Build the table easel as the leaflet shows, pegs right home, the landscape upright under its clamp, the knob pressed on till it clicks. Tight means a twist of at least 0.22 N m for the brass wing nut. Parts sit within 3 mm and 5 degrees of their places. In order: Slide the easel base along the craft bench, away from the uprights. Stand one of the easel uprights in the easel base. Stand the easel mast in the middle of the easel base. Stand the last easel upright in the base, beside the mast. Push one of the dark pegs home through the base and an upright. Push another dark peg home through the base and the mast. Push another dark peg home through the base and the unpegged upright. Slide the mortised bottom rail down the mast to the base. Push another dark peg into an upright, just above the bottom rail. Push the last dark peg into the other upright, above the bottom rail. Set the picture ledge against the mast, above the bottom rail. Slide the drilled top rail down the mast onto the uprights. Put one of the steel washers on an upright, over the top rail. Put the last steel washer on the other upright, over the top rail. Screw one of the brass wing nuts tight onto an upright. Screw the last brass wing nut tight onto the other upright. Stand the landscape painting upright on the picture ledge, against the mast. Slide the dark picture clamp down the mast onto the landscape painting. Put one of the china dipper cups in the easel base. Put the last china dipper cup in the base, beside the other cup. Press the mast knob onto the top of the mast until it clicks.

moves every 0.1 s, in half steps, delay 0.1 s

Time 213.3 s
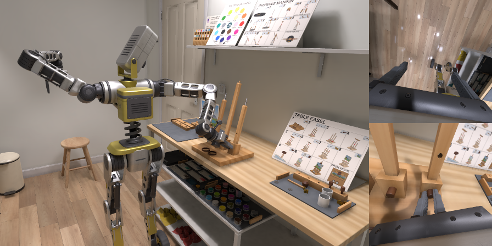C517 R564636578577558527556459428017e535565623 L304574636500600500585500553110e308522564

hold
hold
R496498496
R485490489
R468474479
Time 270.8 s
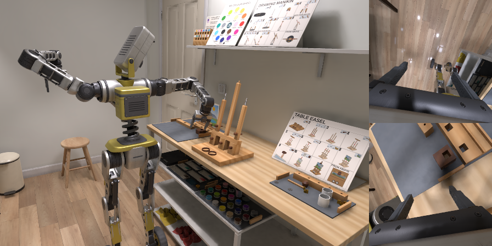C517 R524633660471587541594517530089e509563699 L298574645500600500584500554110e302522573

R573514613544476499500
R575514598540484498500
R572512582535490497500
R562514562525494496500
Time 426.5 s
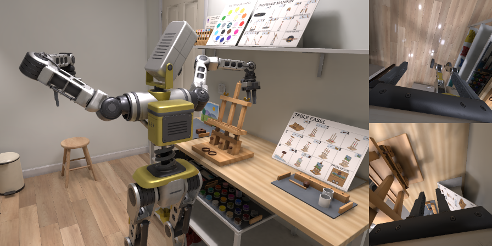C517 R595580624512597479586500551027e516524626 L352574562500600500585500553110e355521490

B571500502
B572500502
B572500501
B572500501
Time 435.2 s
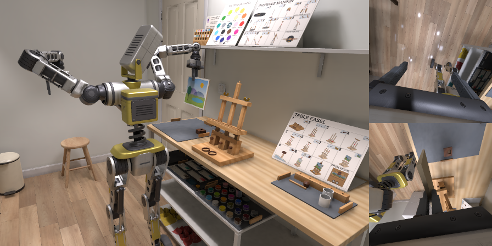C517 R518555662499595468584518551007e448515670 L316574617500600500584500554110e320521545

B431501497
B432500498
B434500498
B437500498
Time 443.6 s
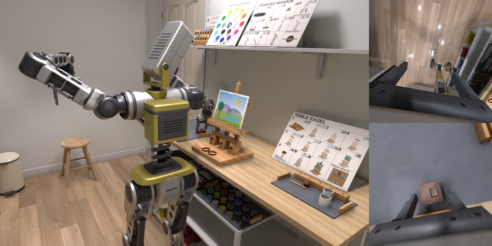C517 R529645681480591537588499548066e486557632 L352574562500600500585500552110e355521490

R500514500
R500506500
hold
hold
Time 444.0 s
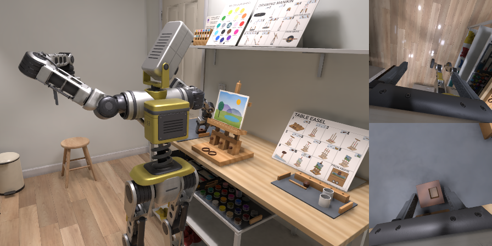C517 R529648681480591537588499548066e486559632 L352574562500600500585500552110e355521490

R500500500500500500460
R500500500500500500460
R500500500500500500460
R500500500500500500490
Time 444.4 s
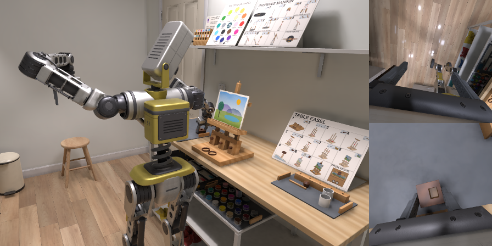C517 R529648681480591538588499548053e486559632 L352574562500600500585500552110e355521490

R500500500500500500490
R500500500499500501490
hold
R500500500500500500500
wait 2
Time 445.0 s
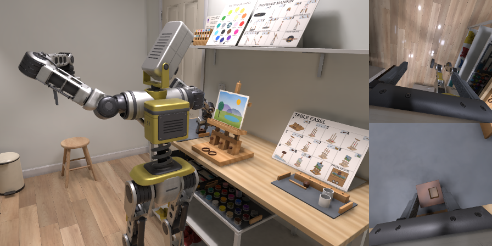C517 R529648681480591537588500548053e486559632 L352574562500600500585500552110e355521490

hold
R500482500
R500462500
R496434496497504503500
R490412491493510507500
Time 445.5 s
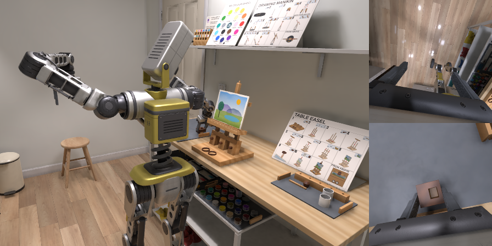C517 R529642681480591537588500548053e485553631 L352574562500600500585500552110e355521490

R481394486487516512500
R475384480480522517500
R475380477478524518500e488424468
R475380477478524518500e492428466
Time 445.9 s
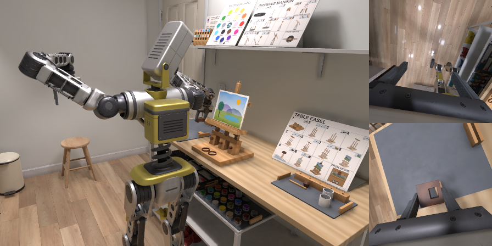C517 R524618677475592530593514534053e481538625 L352574562500600500585500552110e355521490

R476380479480522517500e495438469
R480378480481520515500e501442469
R485376484484516515500
R491376486488512513500
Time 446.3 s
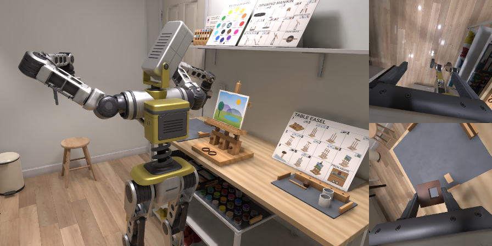C517 R520591672468592522594529516053e480525618 L352574562500600500585500552110e355521490

R498376487492506512500
R505378488495500512500e535450475
R519380487501494508500e548448476
R530386484506488505500e559442467
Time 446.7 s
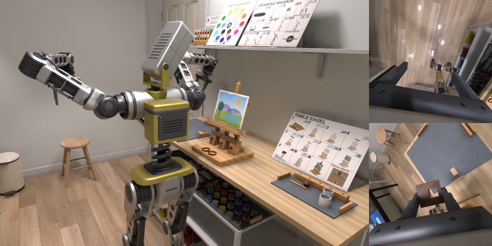C517 R520564670461590518592537511053e487514613 L352574562500600500585500552110e355521490

R534406482509486502500e557448465
R533432484508486499500e548462470
R519464490506492500500e529478483
hold
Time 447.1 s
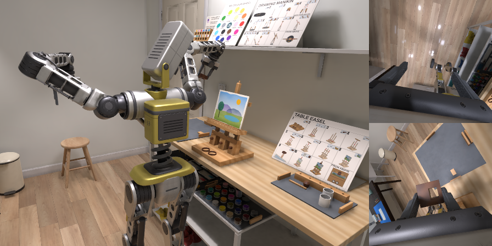C517 R527546666458589520590537522053e498505607 L352574562500600500585500552110e355521490

hold
hold
hold
hold
B497500500
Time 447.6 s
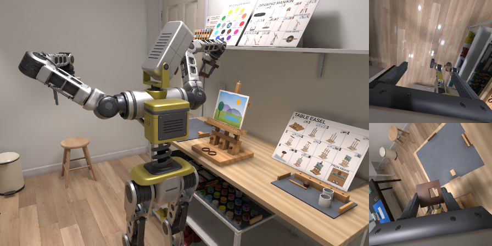C517 R527545666458589520590537523053e498505606 L352574562500600500585500552110e355521490

B487500500
R501498499 B473500501
B460500501
B449500501
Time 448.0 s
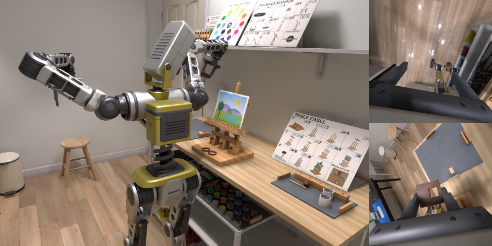C517 R532545658458589519590537523053e503505598 L357574553500600500585500553110e360521481

B443500501
B441500501
B443500501
B448500501
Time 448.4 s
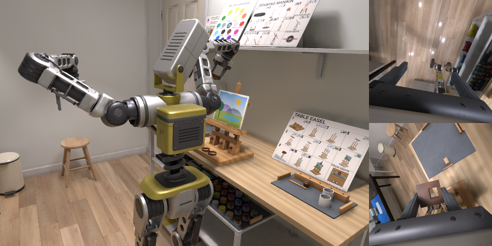C517 R545545636458589520590537523053e516505576 L371574531500600500585500553110e374521459

B456500501
B468500501
B481500501
hold
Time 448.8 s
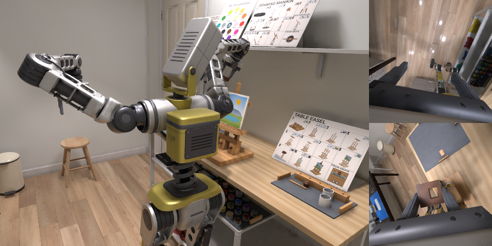C517 R553545622458588520590538523053e524505563 L379574517500600500585500553110e382521445

hold
hold
hold
hold
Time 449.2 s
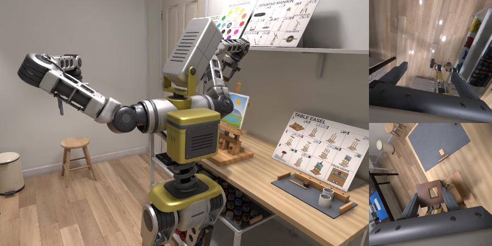C517 R553545623458589519590537523053e524505563 L378574518500600500585500553110e382521446

hold
hold
R516482491504494498500
R538462478510486495500
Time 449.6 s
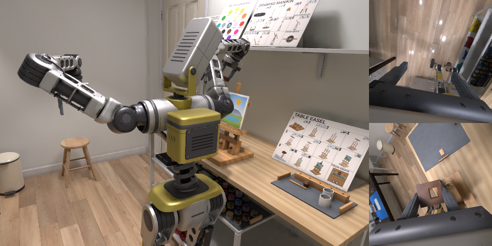C517 R554544623458589520590537525053e525505563 L378574518500600500585500553110e382521446

R558458466514478494500
R567466458516476491500e544478475
R567484458516476491500e540480474
R560500460514478491500e531486480
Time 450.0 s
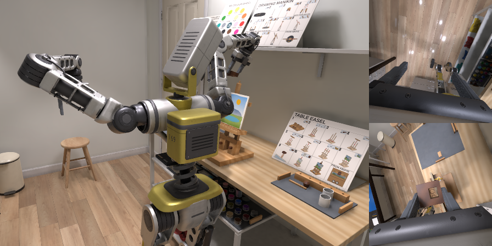C517 R568537614460589523586527544053e533500558 L378574518500600500585500553110e382521446

R542516471507484493500e518492489
R526522483504492496500
R511516494503496497500
hold
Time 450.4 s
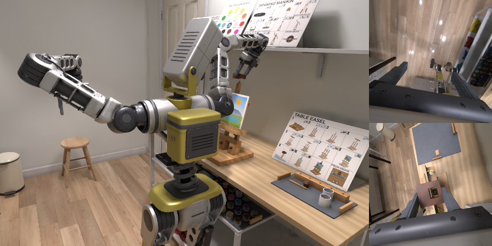C517 R574540610461589524583522552053e536499556 L378574518500600500585500553110e382521446

hold
hold
hold
R499508499499502501500
R497518497
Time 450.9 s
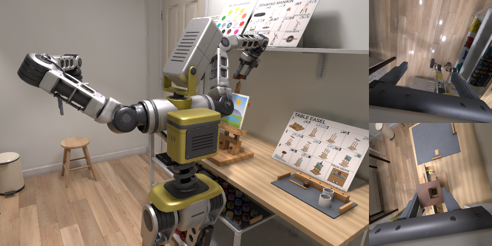C517 R574540610462589524583521552053e536499557 L378574518500600500585500553110e382521446

R497522497
R497520497
R496520496
R496520496
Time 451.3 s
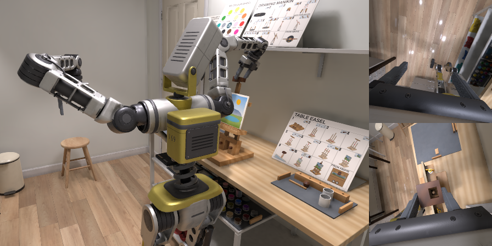C517 R574545609461589524583522551053e534500557 L378574518500600500585500553110e382521446

R494522497
R494526497e491500498
R494534497e491500498
R494540495e490502502
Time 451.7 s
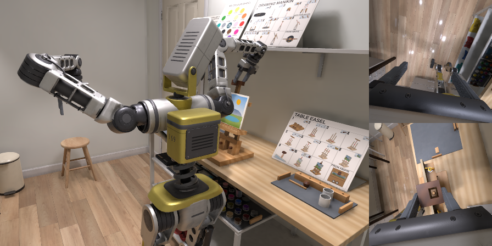C517 R572551608461589524583522551053e532500557 L378574518500600500585500553110e382521446

R494542495e488504505
R493540496e490504505
R493532496
R496522496
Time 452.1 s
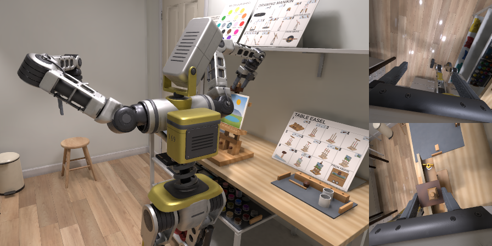C517 R571560607461589524583522551053e530501559 L378574518500600500585500553110e382521446

R499512499
hold
hold
hold
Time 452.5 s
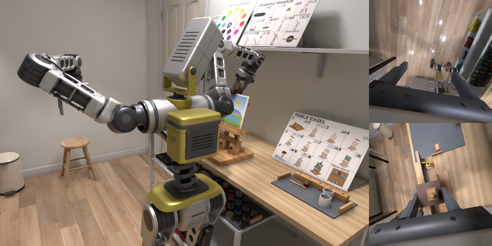C517 R570561607461589525583522552053e530501559 L378574518500600500585500553110e382521446

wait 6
R500500500500500500500
hold
hold
hold
R500500500500500500511
hold
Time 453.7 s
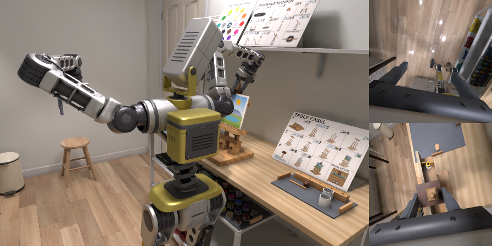C517 R570561607461589525583522552064e530501559 L378574518500600500585500553110e382521446

hold
R504490498499500499500
R511474497
R519456493500504497500
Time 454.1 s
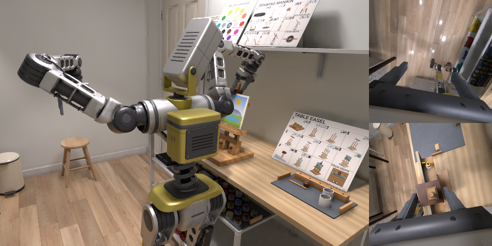C517 R571559607461589524583522551064e530500558 L378574518500600500585500553110e382521446

R529444489501510496500
R550464475507530490500e497488479
R573502458510556482481e478490480
R586532440510568480500e470498492
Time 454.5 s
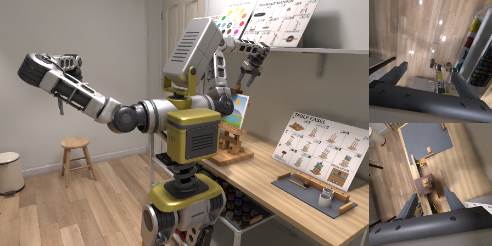C517 R582552601476590536594513531046e529498555 L378574518500600500585500553110e382521446

R591544429507570480500e476504503
R591552420505568483500e488508511
R587556412503564484500e502510515
R583558408501562487500e515510519
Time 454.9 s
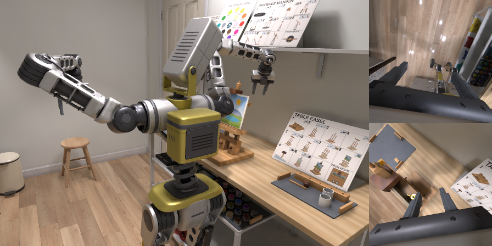C517 R602563584508589544598500481045e527500556 L378574518500600500585500553110e382521446

R577558405498560490500e527510521
R573562404498558493500e539510522
R570564401498556493500e552510520
R564564399498554496500e565510515
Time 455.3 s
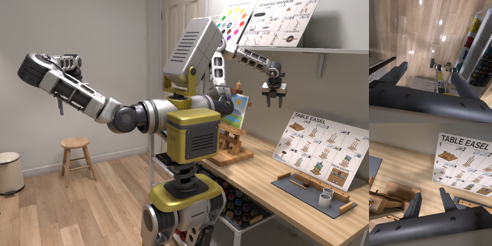C517 R618576563531588535580495441045e535501560 L378574518500600500585500553110e382521446

R560564398499554499500e576512509
R557566398499552501500e585514504
R553570397499550501500e594534518
R551572395497550503500e600552523
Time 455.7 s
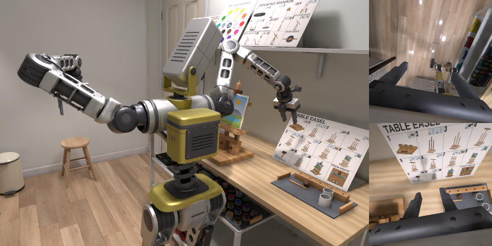C517 R630590540542589520552495415045e554505562 L378574518500600500585500553110e382521446

R548570395499548504500e605568524
R544570397500546506500e609586522
R540574396500546506500e607596510
R537576399502546507500e602606497
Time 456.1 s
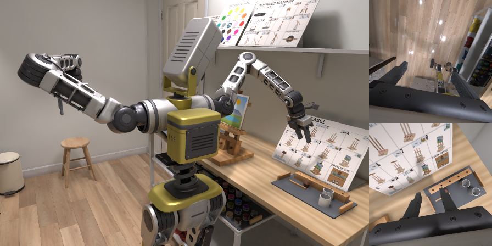C517 R640606518542591505518497402045e577523566 L378574518500600500585500553110e382521446

R534576399503544508500e596618486
R531576399502540510500e585630477
R529580402503538508500e573634463
R525578412503532505500
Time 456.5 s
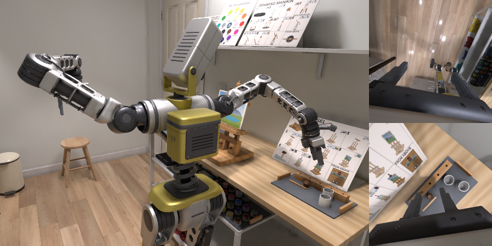C517 R647623496535593495487499401045e597551560 L378574518500600500585500553110e382521446

R520574424502522504500
R515562444500510503500
R511550467
R505530486
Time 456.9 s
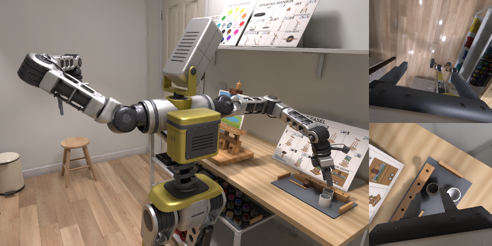C517 R650636483532594492477500403045e603569551 L378574518500600500585500553110e382521446

R501512496501500499500
hold
hold
hold
R500504503499500499500
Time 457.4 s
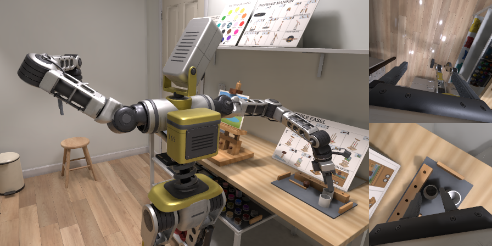C517 R651638482533594493477500403045e603571550 L378574518500600500585500553110e382521446

R499508504
R500516503
R500524500
R500530500
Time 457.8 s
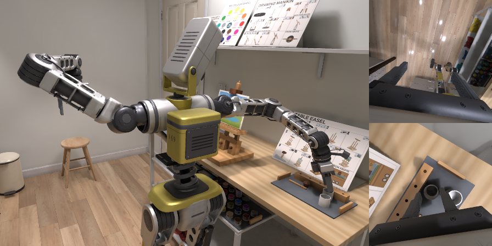C517 R651641483533594492477500403045e603571550 L378574518500600500585500553110e382521446

R500530500
R500524500
R500516500
hold
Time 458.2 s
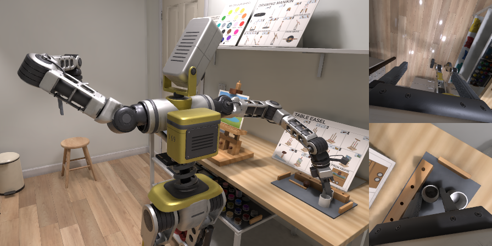C517 R651646483533594492477500403045e603573549 L378574518500600500585500553110e382521446

hold
R500500500500500500489
hold
R500500500
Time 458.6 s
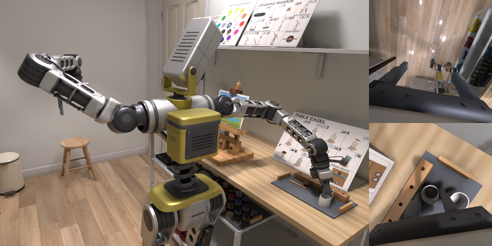C517 R651647483533594492477500403039e603573549 L378574518500600500585500553110e382521446

hold
R500500500500500500495
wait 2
R500482500
R501462496
R504440477497500503500
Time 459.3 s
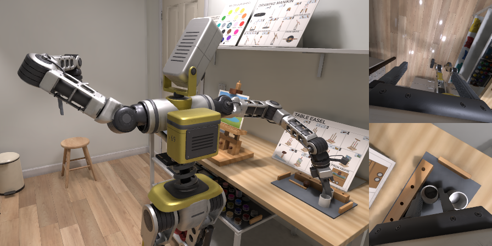C517 R651643482533594492477500403039e603572550 L378574518500600500585500553110e382521446

R506428454497502506500
R509424427495504509500
R508428408493506510500
R506430401495508509500
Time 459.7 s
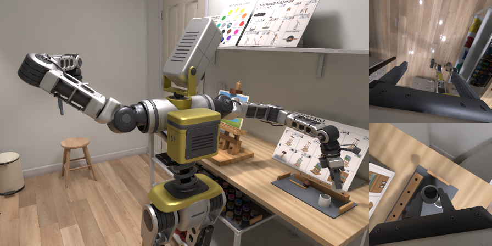C517 R652627468527596487474494403039e606578539 L378574518500600500585500553110e382521446

R503430398495510506500
R499430397495514506500
R496430400495518506500
R492428401496520502500
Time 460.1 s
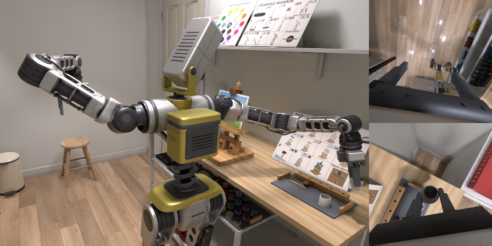C517 R652611445520596481465489407039e609580516 L378574518500600500585500553110e382521446

R489428401496522499500
R485428400497528495500
R481434405500532492500e487440419
R477456423502532486500e489452447
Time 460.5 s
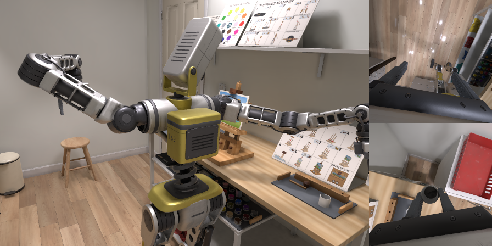C517 R649596424518596477446490417039e607570496 L378574518500600500585500553110e382521446

R477480445501530484500e493474475
R486496471499518489500
hold
R500502500
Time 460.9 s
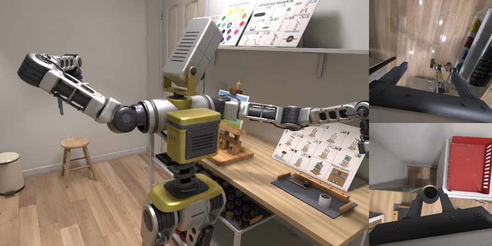C517 R646593416522594474434495425039e606566492 L378574518500600500585500553110e382521446

hold
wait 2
B501500500
B505500500
B511500500
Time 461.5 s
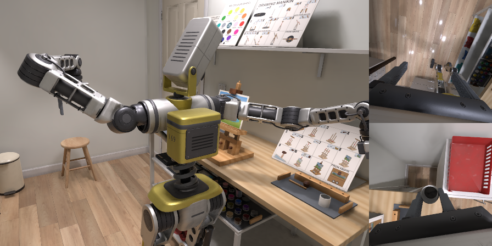C517 R646594417522594474434495425039e605566493 L378574518500600500585500553110e381521446

B518500500
B524500500
B530500500
R499498501 B535500500
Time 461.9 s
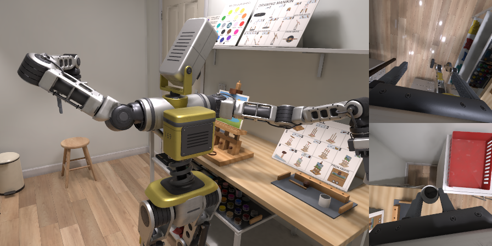C517 R640594425522594474434495425039e600566501 L373574527500600500585500553110e376521455

B540500501
B544500501
B549500500
B553500500
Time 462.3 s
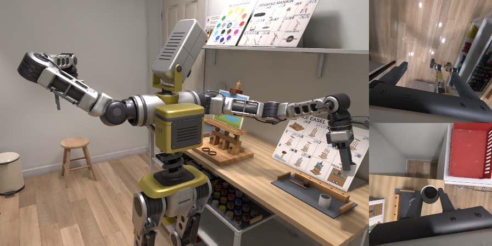C517 R630593442522594474434495425039e590566518 L362574543500600500585500553110e366521471

B557500500
B561500500
B564500501
B567500501
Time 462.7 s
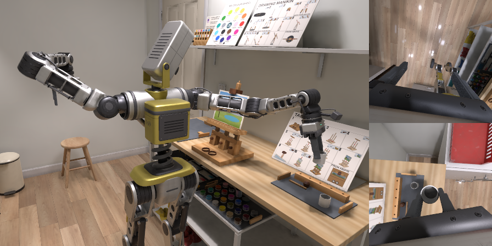C517 R616593465522594474435495425039e576567541 L348574565500600500585500553110e352521493

B569500500
B570500500
B571500501
B573500501
